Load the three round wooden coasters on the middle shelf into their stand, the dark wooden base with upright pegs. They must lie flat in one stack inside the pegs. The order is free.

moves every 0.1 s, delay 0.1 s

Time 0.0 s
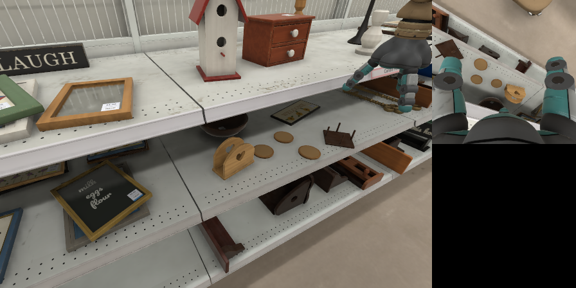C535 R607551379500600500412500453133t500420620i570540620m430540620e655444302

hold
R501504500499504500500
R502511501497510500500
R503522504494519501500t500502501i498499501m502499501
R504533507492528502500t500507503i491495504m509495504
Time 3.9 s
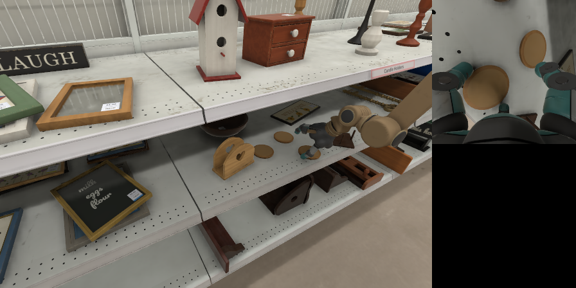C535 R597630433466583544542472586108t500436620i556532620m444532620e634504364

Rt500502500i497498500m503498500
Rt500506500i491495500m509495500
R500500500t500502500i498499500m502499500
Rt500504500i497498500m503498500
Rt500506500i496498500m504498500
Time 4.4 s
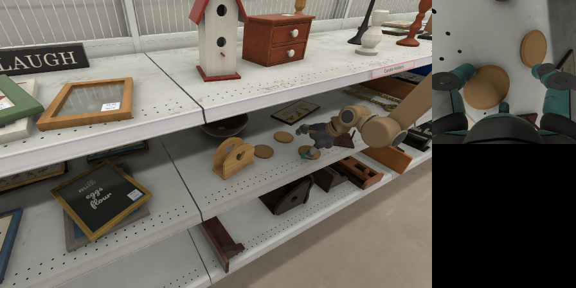C535 R598630433466583544542472586096t500440620i550529620m450529620e634504364

Rt500510500
Rt500504500i496498500m504498500
Rt500505500i496498500m504498500
Rt500504500i496498500m504498500
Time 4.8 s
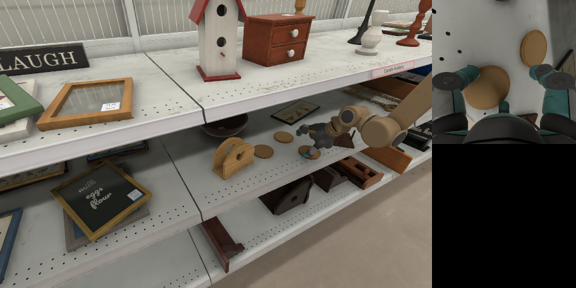C535 R598630433466583544542472586085t500448620i546526620m453527620e634504364

Ri496498500m504498500
Rt500503499i496497499m505497499
Rt500508498i490494498m512493498
Rt500513497i485491496m518490496
hold
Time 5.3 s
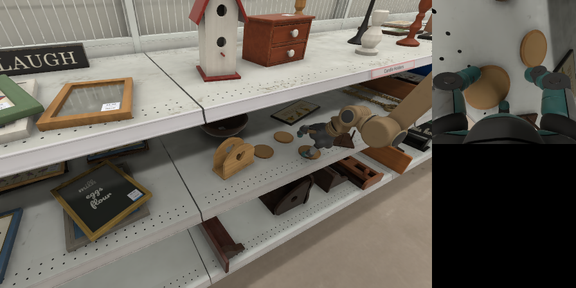C535 R598630433466583544542472586077t500449620i536521618m453527620e634504364

Ri492496498
Rt500511498i499500500m515491497
Rt500508499i505503502m512493498
Rt500506499i508504502m509495498
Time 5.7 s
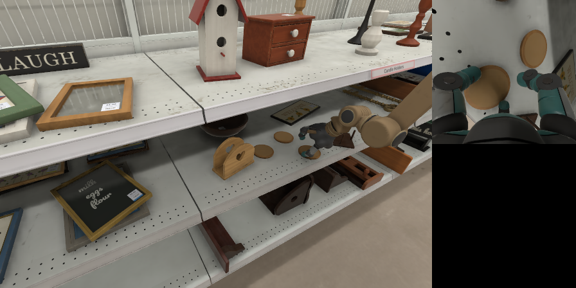C535 R598630433466583544542472586073t500449620i531518617m453527620e634504364

Rt500504499i508505502m507496499
R501499500t500503499i507504501m506497499
R504496502t500505499i503501500m508495499
R509492505501501501500t500508499i497498499m512493498
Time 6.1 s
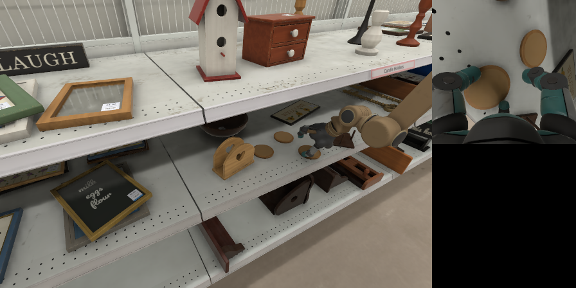C535 R598629433466583544542472586079t500449619i538522619m453527620e635503364

R516485509501503501500t500512498i491495497m516491496
R523480513501503501500t500513498m517490496
R530475517502504501500
R536473520503505501500t500511498i499499500m516491497
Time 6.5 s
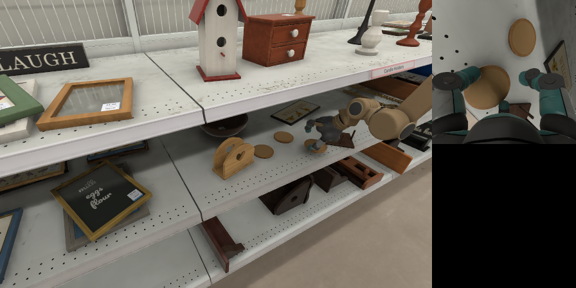C535 R607621438466582547547471584073t500449619i531518616m454527620e641497363

R539474521503505502500t500510498i502501501m514492497
R541478523503505502500t500508499i504503502m512493498
R543484524503505502500t500507499i505503502m510494498
R542489524503504502500t500506499i505503501m509495498
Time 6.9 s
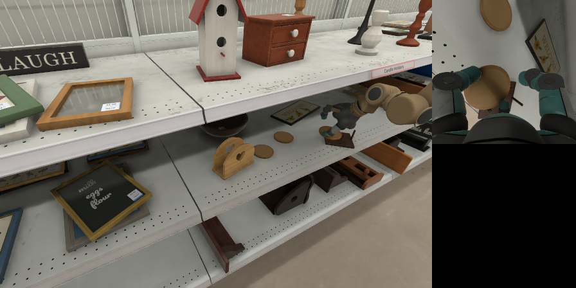C535 R625612447468579553553469579075t500449619i534519618m454527620e652491363

R538495522502504501500
R531499519502503501500t500507499i501501500m510494498
R521501513502502500500t500509499i498499500m512493498
R513502508501502500500t500511498i495497499m515492497
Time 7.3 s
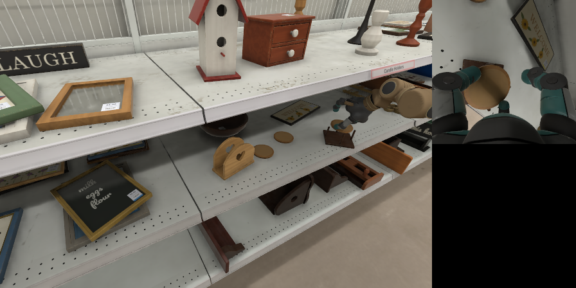C535 R638611455469577556557468576077t500449619i536521618m454527620e660493365

R507501504
R503500502
Rt500510499i500500499m513492498
Rt500508499i502501501m512493498
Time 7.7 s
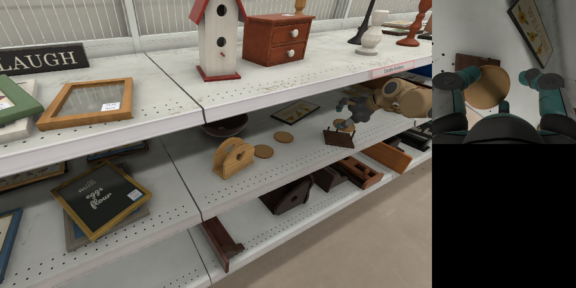C535 R640611456469577556558468575074t500449620i533519617m454527620e661493366

Rt500507499i504502501m510494498
Ri504502501
Rt500506499m509495499
R499501499
R497502499t500508499i499500500m511494498
R497506500t500509498i497498499m513493497
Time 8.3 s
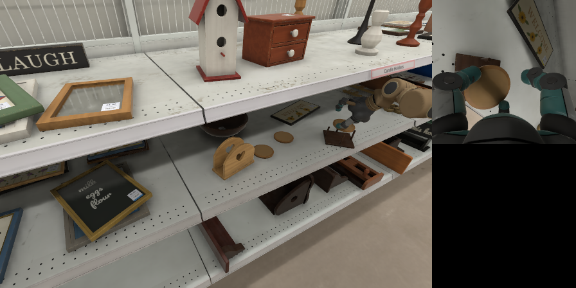C535 R640612456470577556558468575077t500449619i536521618m453527620e661494366

R499511500t500510498m514492497
R500518501496500498500
R499521502493500496500t500509498i499500500m513493497
R499520502493500496500t500508499i501501501m512493498
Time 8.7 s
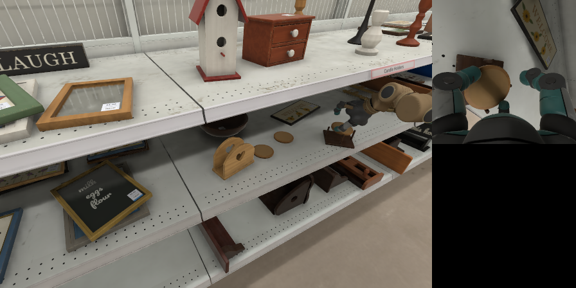C535 R639618457471579554557469576075t500449619i533519617m453527620e660499368

R500516501495500497500i502501501m511494498
R500513500497500498500t500507499
R499512500i502501500m510494498
R499509500
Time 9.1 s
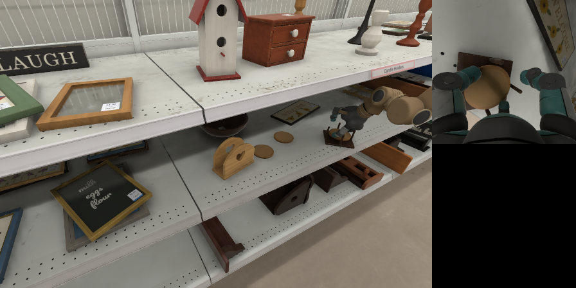C535 R639625457474584548556472578076t500449619i535520618m453527620e659504370

R500506500
Rt500508499i499500500m511493498
Rt500509499i498499500m513493498
Rt500510498i497498499m514492497
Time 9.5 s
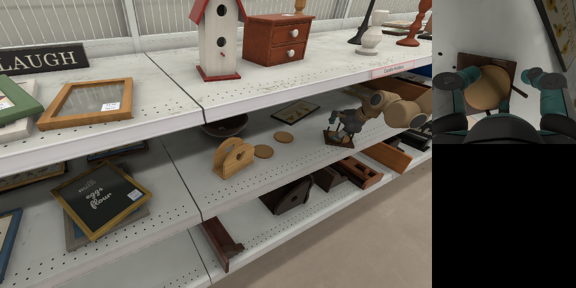C535 R639627457474584548556472578076t500449619i535520618m454527620e659506370

Rm513492497
Rt500509499i499500500m513493498
R500499500t500504500i505503502m508496499
Rt500493501i516509503m498501501
R500499500t500487500i522513502m490506500
Rt500485499i519511500m488507499
